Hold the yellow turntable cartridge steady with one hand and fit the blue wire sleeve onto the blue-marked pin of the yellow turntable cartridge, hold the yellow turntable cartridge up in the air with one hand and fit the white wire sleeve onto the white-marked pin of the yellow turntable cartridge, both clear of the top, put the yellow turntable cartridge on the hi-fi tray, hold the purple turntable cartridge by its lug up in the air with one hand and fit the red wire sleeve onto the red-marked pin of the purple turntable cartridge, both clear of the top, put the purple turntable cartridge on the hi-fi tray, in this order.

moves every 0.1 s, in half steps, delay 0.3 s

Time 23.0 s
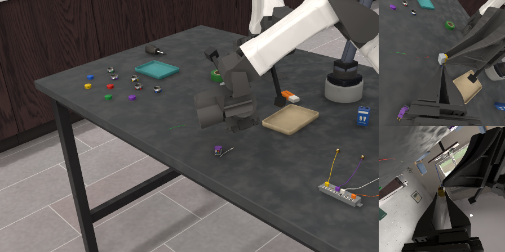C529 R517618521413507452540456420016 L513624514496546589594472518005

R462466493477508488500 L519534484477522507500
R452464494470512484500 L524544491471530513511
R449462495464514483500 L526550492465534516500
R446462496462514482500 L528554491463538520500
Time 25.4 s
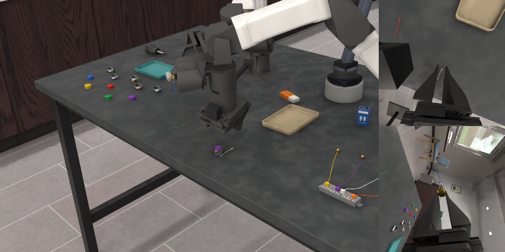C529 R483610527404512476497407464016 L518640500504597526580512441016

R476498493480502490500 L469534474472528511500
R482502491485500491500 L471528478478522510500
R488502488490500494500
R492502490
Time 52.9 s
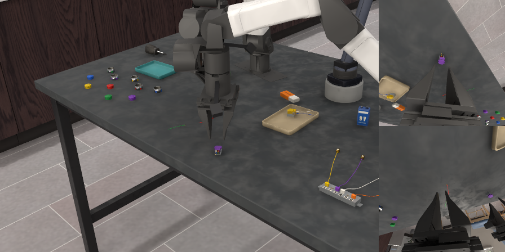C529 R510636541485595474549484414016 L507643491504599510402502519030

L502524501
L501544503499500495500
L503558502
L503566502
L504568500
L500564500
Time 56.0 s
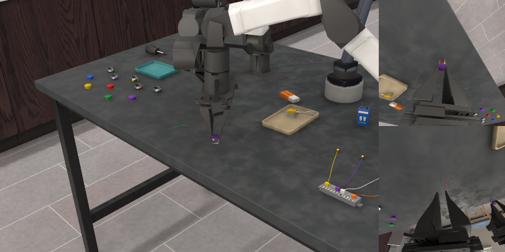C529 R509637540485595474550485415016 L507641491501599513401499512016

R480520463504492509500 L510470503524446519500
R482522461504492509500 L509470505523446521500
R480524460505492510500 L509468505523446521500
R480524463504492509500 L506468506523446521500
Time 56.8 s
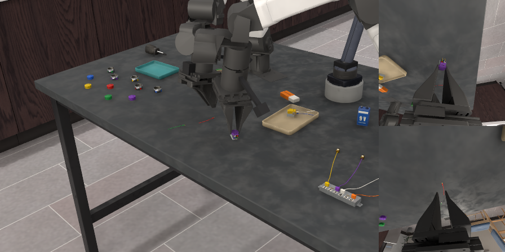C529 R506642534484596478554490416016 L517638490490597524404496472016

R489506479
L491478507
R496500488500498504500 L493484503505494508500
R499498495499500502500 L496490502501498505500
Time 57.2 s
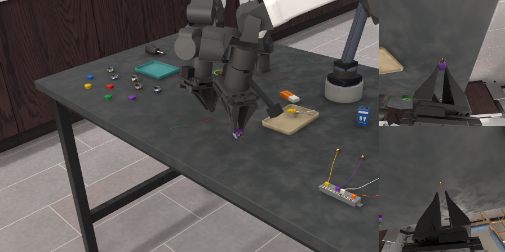C529 R505644532483596479555491417016 L518637490483595527410496457016

R500498496 L497490501
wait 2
R508518495501494498500
R512534496502490497500
R514544497503488495500
R514552497503486495500
R516556500506486494500
R514550499503486495500
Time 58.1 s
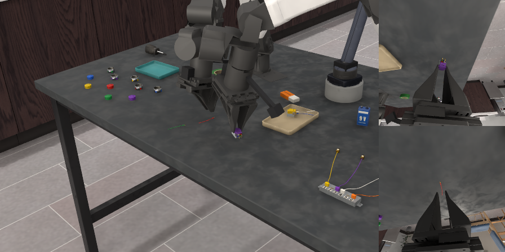C529 R505644532483596479555491417016 L518637490482595527410495456016

R513538498
R511526497
R505512496501494498500
R499500497500498500500
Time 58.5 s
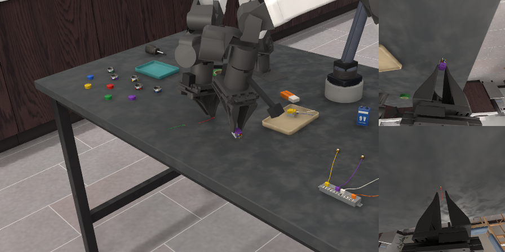C529 R506649532485597480558492419016 L518637490482595527410495456016

R499498497
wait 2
R502518504505500496500
R505534508510500495500
R504538509
hold
R504524505
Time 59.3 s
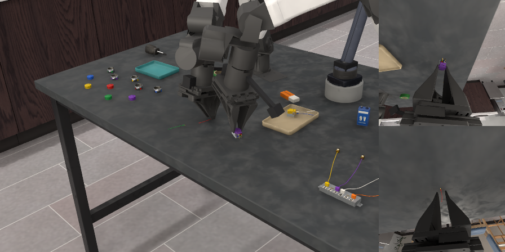C529 R506650532485597479559492420016 L518637490482595527410495456016

R502518504507500497500
R503516502
hold
hold
R502518504505500496484
hold
R502518504
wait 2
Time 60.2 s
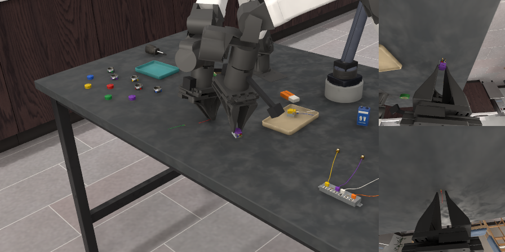C529 R506651533485597480559492419010 L518637490482595527410495456016

hold
R498484499501498503500 L497492501501500503500
R494452494499496506500 L497494501
R491430495498494508500 L497490501503496502500
R491418495497492510500 L498486499506494501500
R489424496494486517500 L497482493508492502500
R488440500494480522500 L496480488509488501500
R488456500496470530500 L492484481512486500500
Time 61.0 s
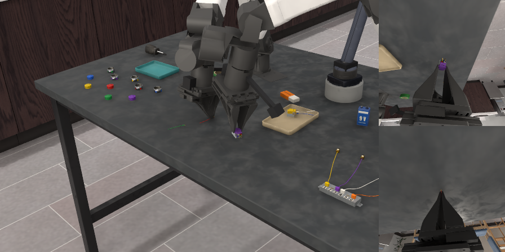C529 R506648532485597481559493420001 L518637490482595527410495456016

R487468499498462534500 L490490478512484500500
R483476497500458539500 L487490478513484498500
R481480493500454542500 L487492478513484498500
R475478487501454545500 L485492482513484498500
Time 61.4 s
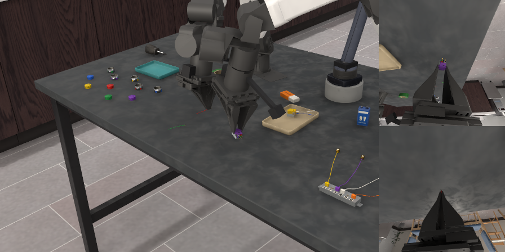C529 R504641532481595477564495423001 L518637488481594528412496454016

R474474482500454547500 L486498485514484497500
R471472478499454548500 L491504488515484495500
R472472476499454548500 L492508490514484492500
R473470475501456549500 L492508493514486492500
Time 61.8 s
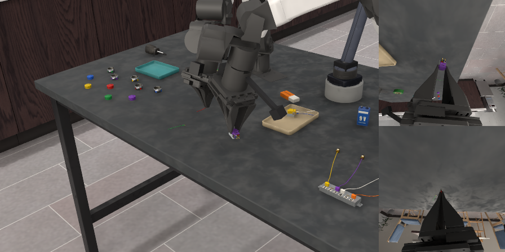C529 R503640532471592474578508439001 L515634484476593529415495447016

R475472471503456549500 L490508497514486492500
R479488469507456546500 L489508498514486492500
R482504468513454545500 L491508499514486492500
R485506467515456544500 L493510500514488492500
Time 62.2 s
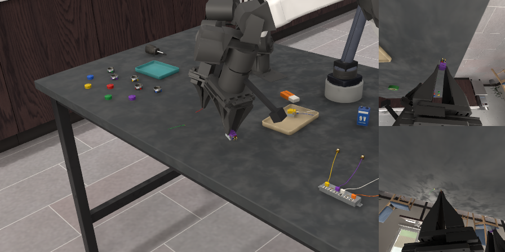C529 R502640530462587470586522454001 L513634482475592531418497443016

R487504464515456544500 L492508502514488492500
R489502461514456546500 L491508504514490492500
R491506460515456544500 L490508505514490492500
R493508461517458545500 L490508505
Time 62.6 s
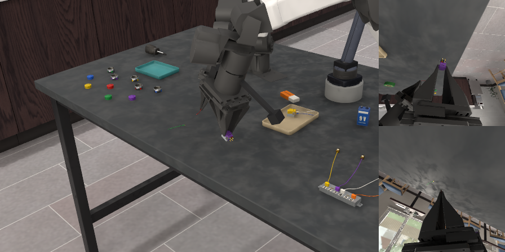C529 R500639525452580465588541475001 L511634481474590533421500439016

R497506458519458546500 L492508509513492494500
R501502456519458546500 L491508515
R506500455519458546500 L491506523512496496500
R510500452519460546500 L488504523
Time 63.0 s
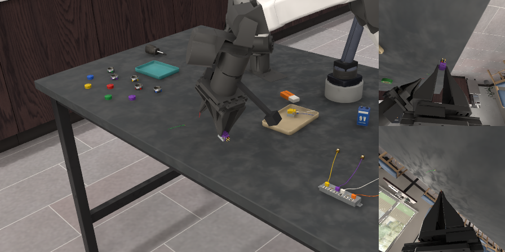C529 R500638521447574459583555491001 L509634481473590535423502437016

R514500450518460548500 L486502524511498497500
R517502449518462548500 L485498521
R520500451518462548500 L487498522511498497500
R523498451518462548500 L490496524
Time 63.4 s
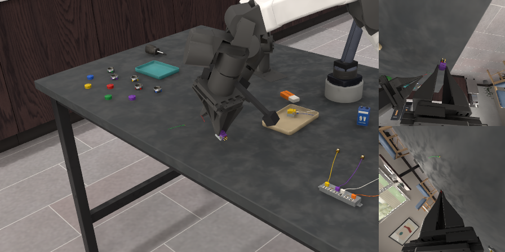C529 R502637514442566453571570510001 L508633483472589537423503436016

R524496452517464550500 L491496527511500497500
R527496451517464550500 L492496528
R528496449516466551500 L492496528509500496500
R530496450516466551500 L492494528509500496500
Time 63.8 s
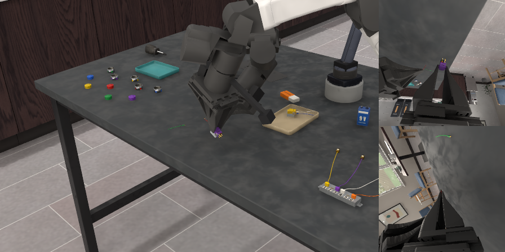C529 R505637507439558447553580526001 L505631483470587538424502435016

R532492447515468553500 L494494529
R533480441511468556500 L499494529510498495500
R534468432506470555500 L500494531
R533464433504472556500 L503496525506494490500
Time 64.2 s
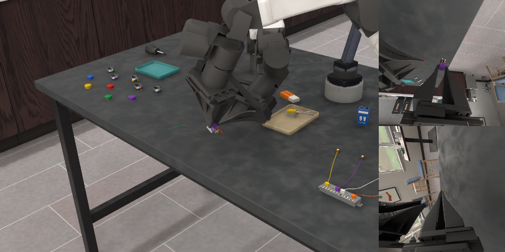C529 R510635500437549440531587539001 L504629485468586540424502435016

R526462437502476555500 L506498520501492487500
R512462444499482553500 L507498523499490486500
R498462450495488546500 L512506523499488483500
R491464460493492538500 L515512521500490481500
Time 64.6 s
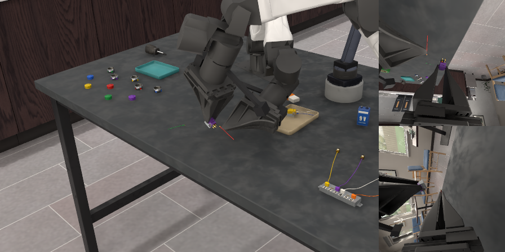C529 R515633492437537431501589546001 L503627487467585541425502434016

R492466467492496528500 L517518515500490481500
R494472475 L514518508
R497478482
R500484488495500509500 L506508501499496495500
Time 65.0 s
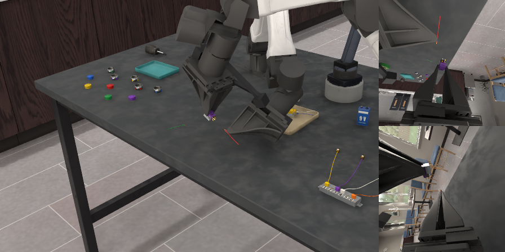C529 R515631486437526427481586547001 L503624490468586541426505432016

R503490495497500505500 L500500500498498499500
R504494498498500503500 L500498500
R501498498499500502500
R500498500
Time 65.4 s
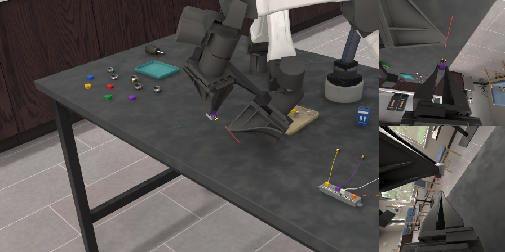C529 R516628484437521426476586544001 L504625491470586541428507431016

hold
R498498499498500499500 L500496500500500500500
R495492497498500492500 L504482505501504503500
R491486495499502483500 L509466508503508507500
R489488496503504472500 L510464511504512509500
R488486497504508463500 L509462512503516511500
R487468502501514456500 L509462512503516511500
R484454507497518454500 L509462512503518511500
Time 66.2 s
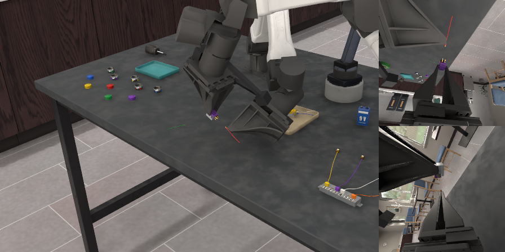C529 R515630484437524426479586546001 L504624491470586541427507432016

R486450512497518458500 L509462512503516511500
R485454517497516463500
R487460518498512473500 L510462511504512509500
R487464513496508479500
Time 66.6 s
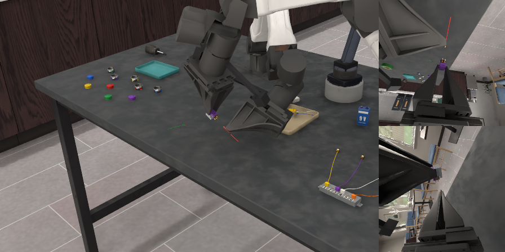C529 R514626484438535430497588547001 L504624491470585543424505436016

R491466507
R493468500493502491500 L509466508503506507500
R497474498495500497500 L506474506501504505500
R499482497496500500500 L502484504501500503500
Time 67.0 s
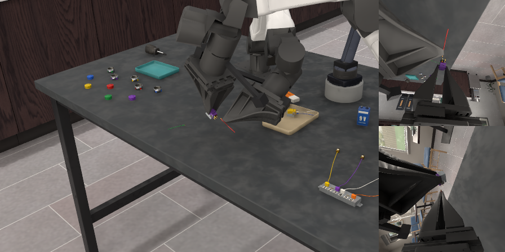C529 R513624486438541433507588547001 L504624491470585543422505438016

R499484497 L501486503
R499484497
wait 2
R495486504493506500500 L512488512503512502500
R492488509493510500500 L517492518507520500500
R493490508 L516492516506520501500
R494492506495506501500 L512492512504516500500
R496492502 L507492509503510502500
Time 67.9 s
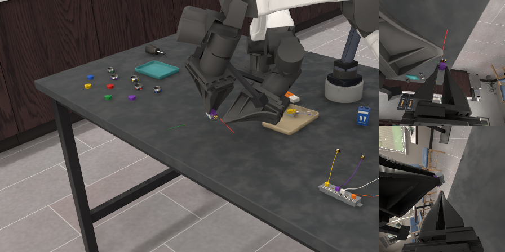C529 R513625486438543434509587548001 L504624491471585544421504438016

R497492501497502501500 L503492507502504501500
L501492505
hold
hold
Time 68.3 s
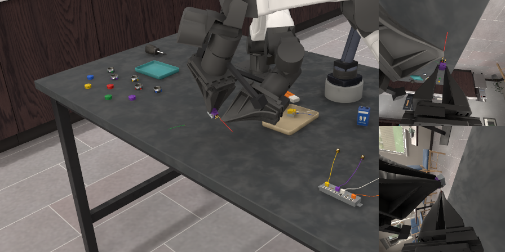C529 R513625486437542435509587548001 L505624492473585546418504443016

R497494501496502500500 L507492509503508502500
R500496500495502497500 L509490512505516503500
R500496500493504496500 L511490516506522506500
L513490517506526506500
L513490517506524506500
L512492514
hold
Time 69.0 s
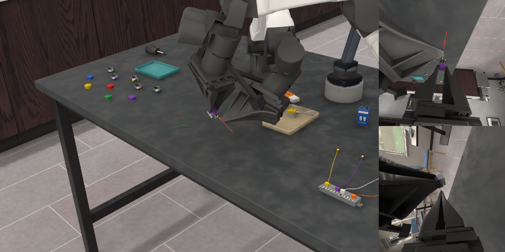C529 R513625487437542435510588547001 L505624492474584547415503447016

L511492509504508500500
L508494507503504499500
R498492499497502501500 L505494503500502500500
L503494502500500500500
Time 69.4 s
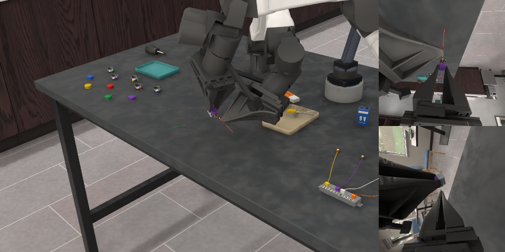C529 R513625487437542435511588546001 L505624493474583549412501452016

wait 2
R491488507498506503500 L502494501
R487484513498512508500 L498494499499500502500
R484482516 L499496497
R484482516498514508500 L500498496497498501500
R481482516498514508500 L504502489495498497500
R479478520498516511500 L509508482491496495500
R475476522498518511500 L512512477491496492500
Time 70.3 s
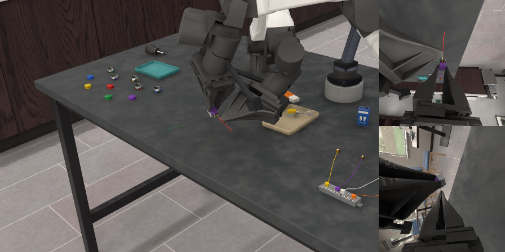C529 R512624487436542436511588546001 L505624493474583549412501452016

R475476522498518511500 L514514476
R481480516498512508500 L512510484492498493500
R488484509497508505500 L509506489495498497500
R491486507 L508504491
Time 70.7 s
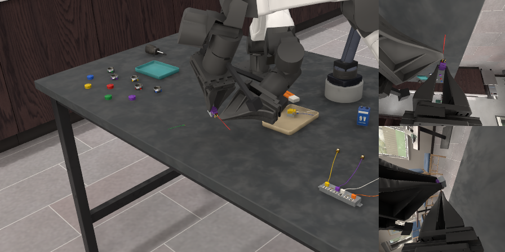C529 R511624488434541437511588546001 L505624492474583549412501452016

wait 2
R469474528500520512500 L523518469487494487500
R450464549500532519500 L537530450480490479500
R437454562502540524500 L548538436474488473500
R430448570502546527500 L560544427471486466500
R431448568 L561544425
hold
